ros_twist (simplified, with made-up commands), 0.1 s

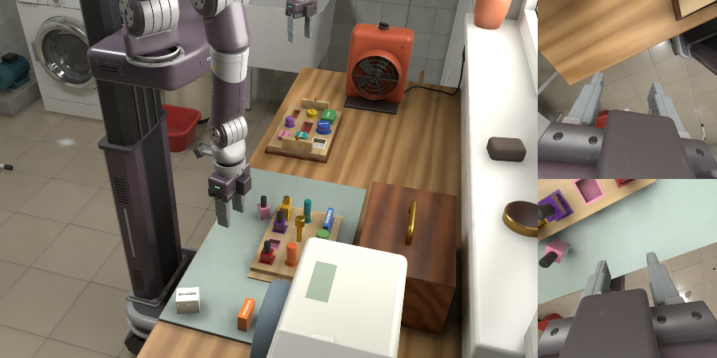R 292 -342 954, 0 0 -100, -22 -98 0, 49. L 234 469 1061, 0 -1 -100, -58 -82 1, 60. Base. Camera 636 -1183 1722, -23 77 -60, 95 30 1

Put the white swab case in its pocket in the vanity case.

right_twist: {linear: {x: -0.020, y: -0.220, z: 0.002}, angular: {x: -0.01, y: 0.01, z: 0.66}}
right_gripper: {position: 0.049}
left_twist: {linear: {x: -0.002, y: -0.003, z: 0.002}, angular: {x: 0.00, y: 0.00, z: 0.00}}
left_gripper: {position: 0.060}
cmd_vel: {linear: {x: 0.000, y: 0.000}, angular: {z: 0.00}}
